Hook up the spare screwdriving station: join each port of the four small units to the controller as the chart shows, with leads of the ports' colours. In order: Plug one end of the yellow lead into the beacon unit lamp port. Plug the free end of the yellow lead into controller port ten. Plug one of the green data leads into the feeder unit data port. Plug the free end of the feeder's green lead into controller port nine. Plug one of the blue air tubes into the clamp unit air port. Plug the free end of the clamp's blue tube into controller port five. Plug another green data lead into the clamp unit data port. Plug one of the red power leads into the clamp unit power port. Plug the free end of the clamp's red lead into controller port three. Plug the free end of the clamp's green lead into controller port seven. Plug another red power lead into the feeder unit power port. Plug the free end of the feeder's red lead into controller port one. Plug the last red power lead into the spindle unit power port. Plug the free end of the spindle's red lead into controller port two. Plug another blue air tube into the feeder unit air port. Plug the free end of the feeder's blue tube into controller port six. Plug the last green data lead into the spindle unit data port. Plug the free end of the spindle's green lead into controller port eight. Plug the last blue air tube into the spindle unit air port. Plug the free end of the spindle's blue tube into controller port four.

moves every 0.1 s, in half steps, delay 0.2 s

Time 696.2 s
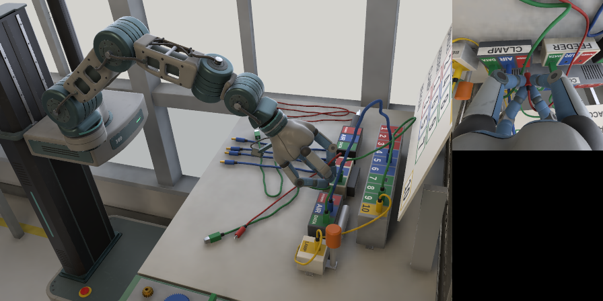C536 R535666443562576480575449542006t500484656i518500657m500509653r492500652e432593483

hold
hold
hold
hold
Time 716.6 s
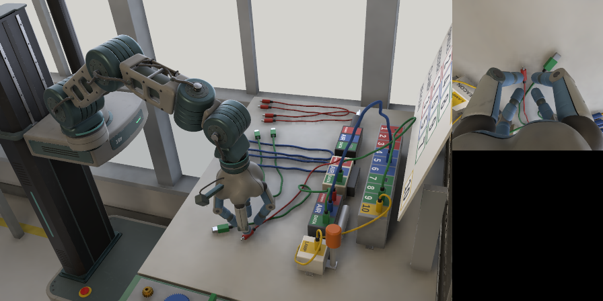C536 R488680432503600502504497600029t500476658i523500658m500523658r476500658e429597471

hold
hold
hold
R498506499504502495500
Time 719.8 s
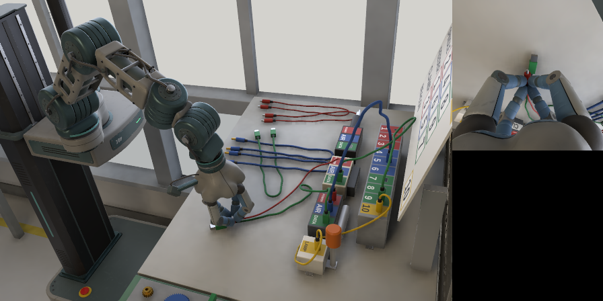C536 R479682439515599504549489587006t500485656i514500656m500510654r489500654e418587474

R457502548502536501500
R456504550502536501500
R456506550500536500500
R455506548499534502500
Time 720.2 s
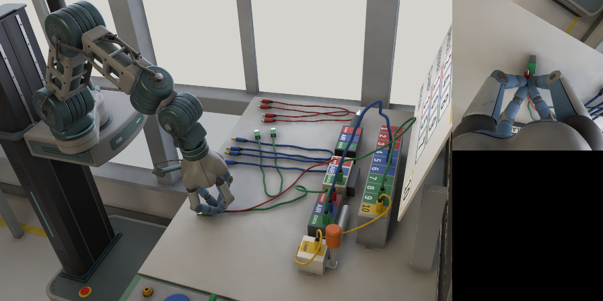C536 R470682449516599500570489570006t500484656i514500655m500510654r489500654e410580481

R454506547501532503500
R453508544502526501500
R452510541502522501500
R456510537500518500500
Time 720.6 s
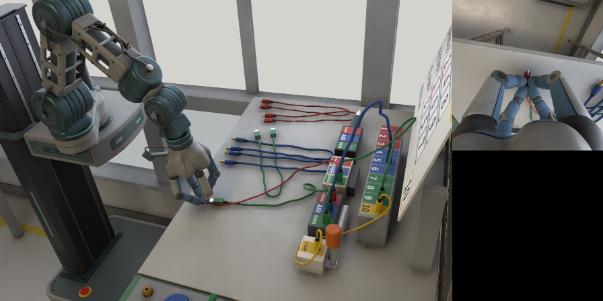C536 R460684459515599496586489550006t500484656i514500655m500510654r489500654e403574488

R465508528500516500500
R480506515
R490506506
hold
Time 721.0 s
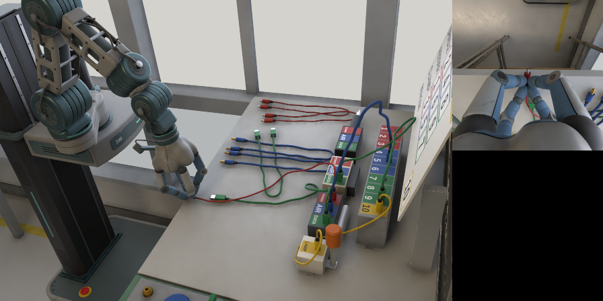C536 R452685466515599494591488539006t500484656i514500655m500510654r489500654e396571493

hold
Rt500505498i492500496m500496497r504500497
Rt500503499i495500498m500498499r502500499
Rt500502500i496500499m500499500r501500500
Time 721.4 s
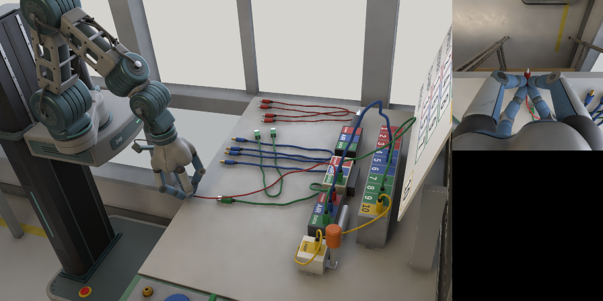C536 R452686466515599494592488539006t500485656i514500655m500510654r489500654e396571494

R497506501499500497500i497500499m500500501r500500501
R495510502497500492500t500501499i498500499m500501500r499500500
R492512503495500487500t500500499i499500499m500501500r499500500
R492514503491498481500t500499500m500502500r498500501
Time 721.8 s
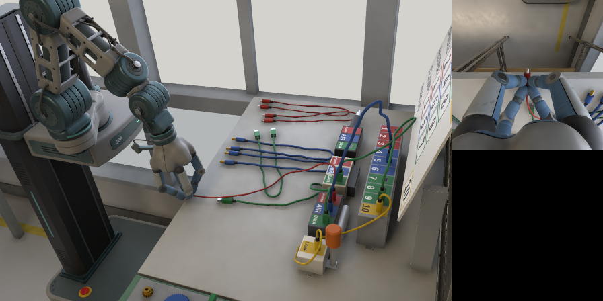C536 R451686466517598493591487538007t500485656i514500656m500511655r488500654e395571494

R494514504490498473500e465502499
R494516504489500471500i500500501r498500501e464504496
R494518504488500470500m500501501e475506497
R496518503489498473500r498500501e486508496
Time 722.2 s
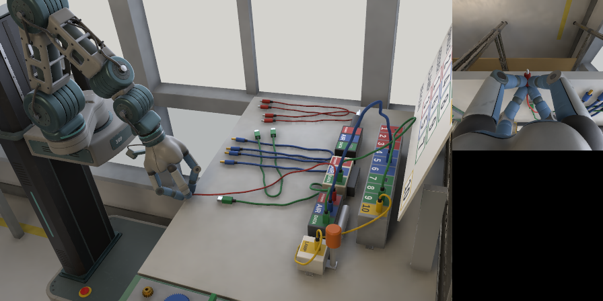C536 R450686467533593486588475540008t500485655i514500655m500512654r487500654e388570495

R499518502492498479500e496510494
R500518500495498487500e505510494
R503516499498500495500e514508493
R505516498500500500500e514506493
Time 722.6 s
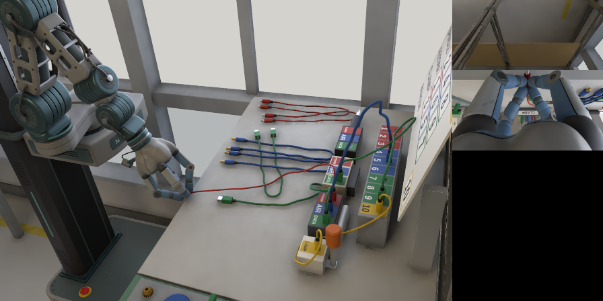C536 R449686467550584479582461542008t500485655i514500655m500512655r487500654e382570495

hold
hold
R505508498i501500501m500501501
R505500498m500502501r498500502
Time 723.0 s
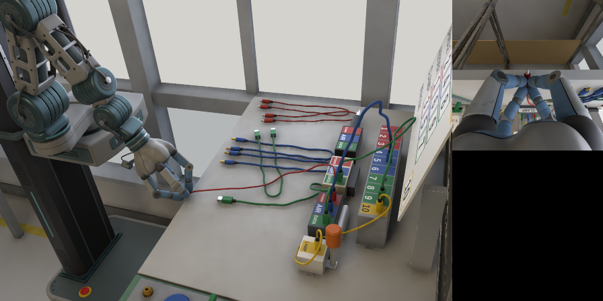C536 R449686467552583478581460543008t500485655i514500655m500512655r487500654e382571495

Rr497500502
Rt500499501i501500501m500502501
R505508498
R505512498t500499501i502500501e507510494
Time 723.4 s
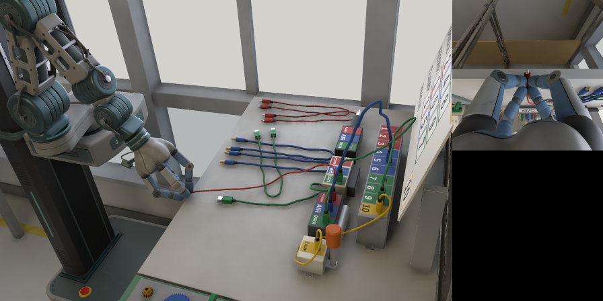C536 R449686467551583479582461543010t500484656i514500656m500513656r485500656e381570496

R505514498
R505516498
R508516497500498500500
hold
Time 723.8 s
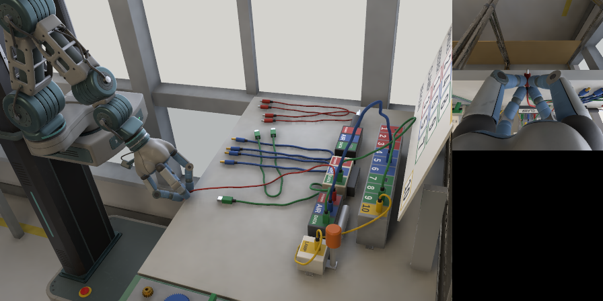C536 R449687467551583479582461542012t500484656i515500656m500515656r483500657e381571496

R505502498t500501500
hold
hold
hold
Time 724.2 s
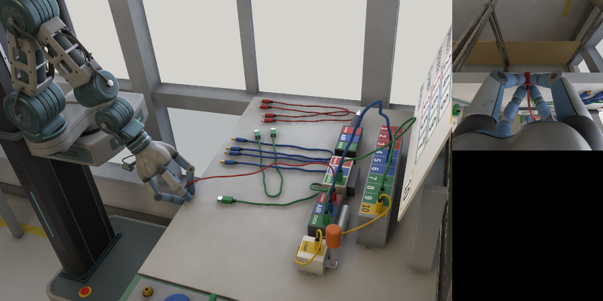C536 R449688467551583479581461543015t500481657i519500657m500515656r483500657e382572495

hold
hold
hold
hold
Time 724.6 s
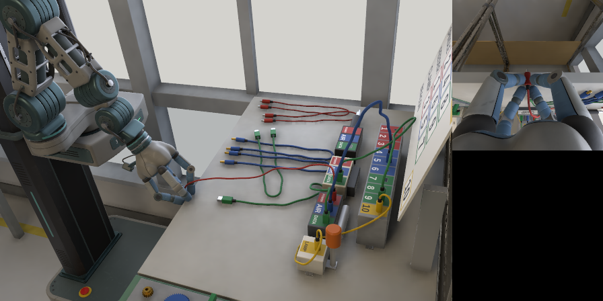C536 R449688467551583479581461543014t500481658i519500658m500515656r483500657e382572495

hold
hold
hold
hold
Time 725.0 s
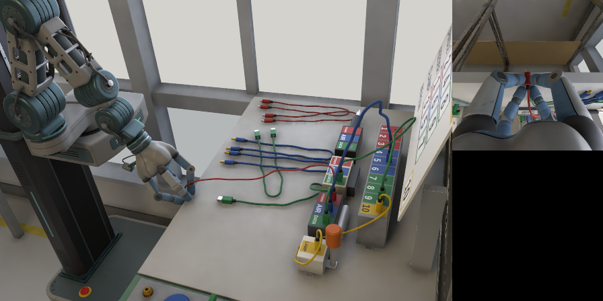C536 R449688467551583479581461543014t500481658i519500658m500515656r483500657e382572495

hold
hold
hold
hold
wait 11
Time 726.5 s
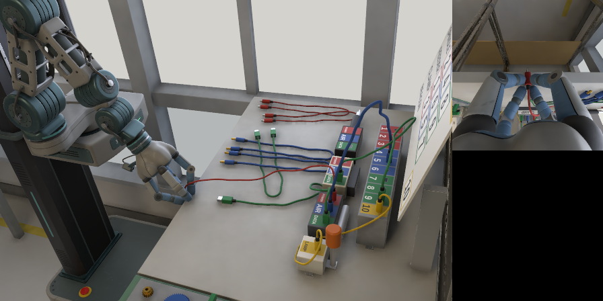C536 R450688467551583479581461543014t500481658i519500657m500515656r483500657e382572495

hold
hold
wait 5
R500498500
R498496499t500507496i488500494m500491495r509500495e488504503
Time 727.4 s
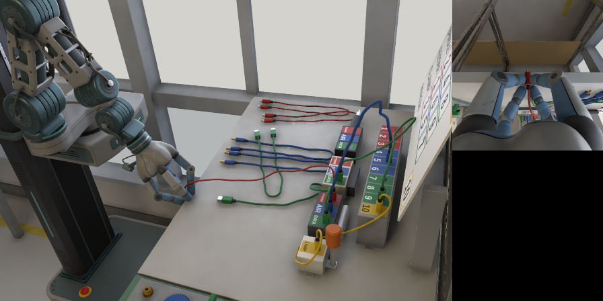C536 R450688467551583479581461543014t500481658i519500657m500515656r483500657e382572495

R498494499501500503500t500517490i474500485m500478486r523500486
R497492501t500524485i464500475m500469477r532500477
R499486502503500504500t500518489i472500482m500480487r519500487
R499476502502500505500t500518490m500482489r516500490e473498510
